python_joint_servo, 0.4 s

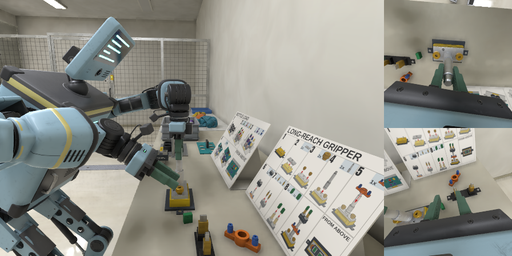R joints 147 65 -117 136 -142 62 84, 544 -257 160, 82 7 -57, 8 -100 -1, 36. L joints 136 -4 -90 66 -78 94 69, 534 -78 170, 0 0 -100, 1 100 0, 21. Torso joints 322. Base. Camera 632 -780 407, -8 98 -20, 100 8 1
right.servo_j([2.569, 1.132, -2.037, 2.373, -2.477, 1.089, 1.462])
right.gripper.move(0.036)
left.servo_j([2.366, -0.066, -1.575, 1.143, -1.361, 1.641, 1.205])
left.gripper.move(0.021)
torso.move(0.322)
base.move(0.000, 0.000, 0.000)

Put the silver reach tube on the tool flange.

left.servo_j([2.336, -0.063, -1.533, 1.155, -1.411, 1.663, 0.355])
left.gripper.move(0.001)
